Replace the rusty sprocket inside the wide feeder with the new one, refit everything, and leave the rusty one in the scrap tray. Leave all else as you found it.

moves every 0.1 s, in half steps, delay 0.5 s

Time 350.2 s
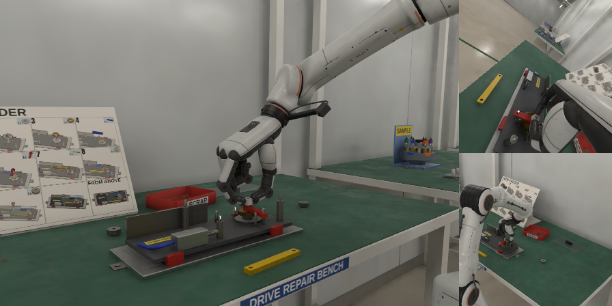C507 R510548444500600500413500451003t525550654i525584656m509564589r486560580l469559573e615441413

Rt500502499i500498499
Rt500499500i500501500
Rt500499500
Rt500498500i500502500
Rt500498500i499502500
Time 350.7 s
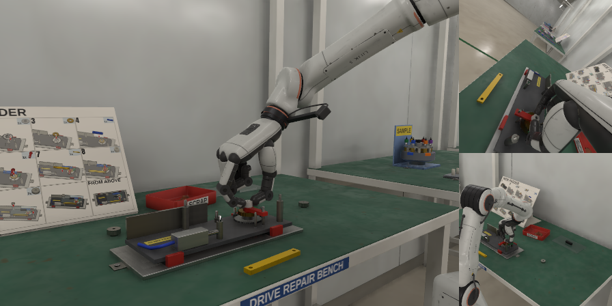C507 R510549444500600500413500451003t525550654i525584656m509564589r486560580l469559573e615441413

Rt500495500i499505500m500499503r500499502l500499502
Rt500495500m500499508r500498506l500500504
Rm500499508r500498505l501497507
Rt500498501m500500509r500498510l500499504
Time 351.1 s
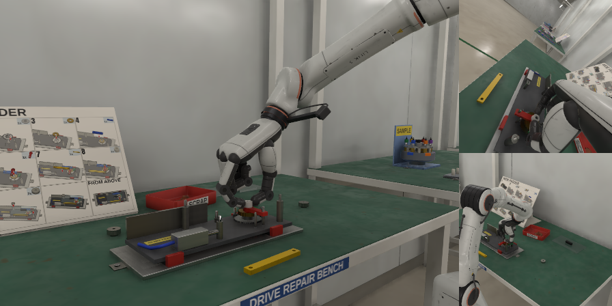C507 R510549444500600500413500451006t524548654i525585656m509564589r486560580l469559573e615441413

R502496500i500501501m500499508r500499507l501497506
R502486500m500498506r500499506l501498504
R502472500500502500500m500499505r500500503l501498504
R496456500500506500500l501500503
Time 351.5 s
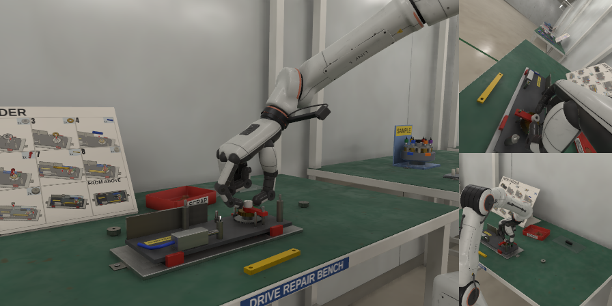C507 R510549444500600500413500451013t524543654i525590656m509563595r486558585l469558577e615441413

R488452500500510500500
R476466503500522500500
R464486507500532500500
R458496507500536500500
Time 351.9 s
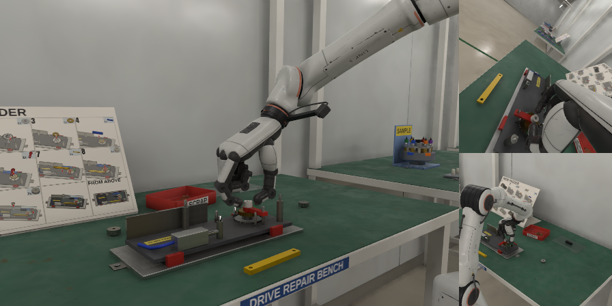C507 R510547445500600500412500452013t524542655i525591657m509561603r486557592l470555582e615441413

R456500507500538500500
R458500505500536502500
R458498507502536502500
R456498507502538502500
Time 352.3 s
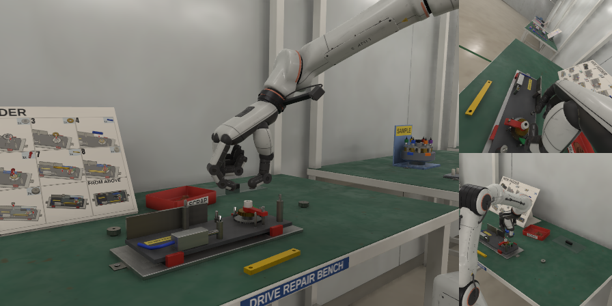C507 R506540445500600500407500463013t524542655i525591657m509561605r486557594l470555585e617440411

R456498505502538502500
R456498505502538502500
R458498505504536502500
R456500507504538502500
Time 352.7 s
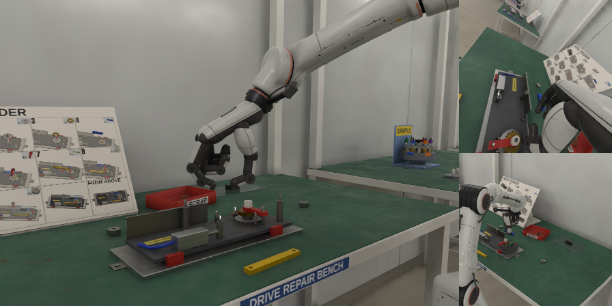C507 R496540447501600499400501491013t524542655i525591657m509561605r486557594l470555585e615441410

R456498507502538502500
R456500507502538502500
R458498507504536500500
R456498505504536500500
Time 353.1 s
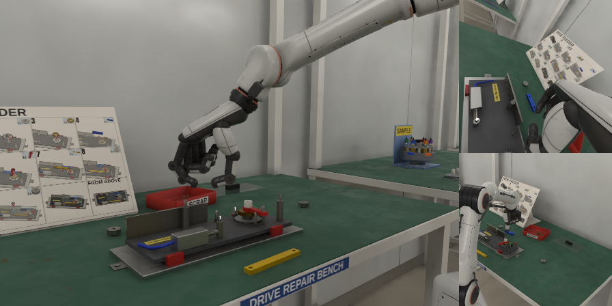C507 R485540449501600499403501523013t524542655i525591657m509561605r486557594l470555585e609443409

R456502505502538500500
R456514507502538500500
R460528507502534500500
R470554505502526500500
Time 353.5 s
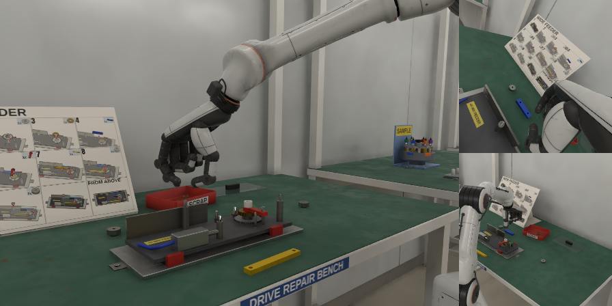C507 R475539451500600499413501550013t524542655i525591657m509561605r486557594l470555585e601447408

R484570503504516502500
R496562500
R502538498
R502518498500500500500
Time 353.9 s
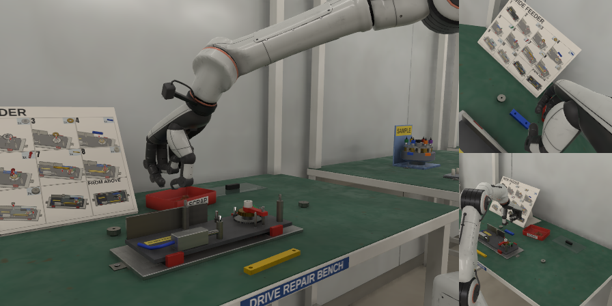C507 R466541453500600499429501570013t524542655i525591657m509561605r486557594l470555585e593452408

hold
hold
R504498500
R502500500
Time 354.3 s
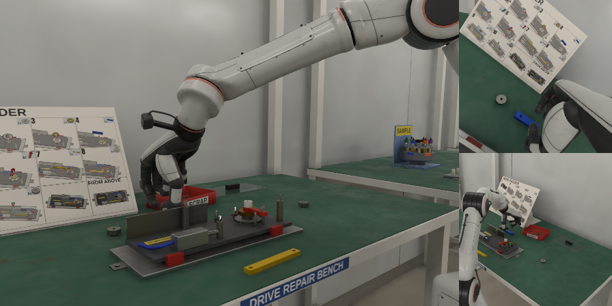C507 R463555453500600500436500577013t524542655i525591657m509561605r486557594l470555585e584458408

R496506498
R490514494
R490526492
R492530494
R498526496
R500514498500498502500
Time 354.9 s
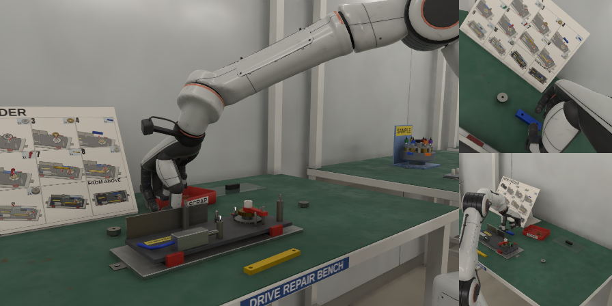C507 R462556453500600500436500577013t524542655i525591657m509561605r486557594l470555585e583459408

hold
R504504500
hold
hold
